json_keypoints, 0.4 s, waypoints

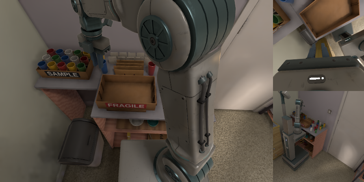R 419 312 290, -12 6 -99, -46 -89 0, 19. Base. Head 0 54. Camera -4 150 685, 58 0 -81, 0 -100 0
{"arm": {"points": [432.6, 305.0, 408.9, 427.7, 329.4, 289.9, 409.6, 294.7, 290.0]}, "base": [0.0, 0.0, 0.000], "head": [0.000, 0.950]}

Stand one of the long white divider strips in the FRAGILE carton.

{"arm": {"points": [544.0, 253.1, 356.9, 541.8, 288.3, 240.6, 510.8, 264.3, 240.5]}, "base": [-0.1, 0.0, -0.001]}
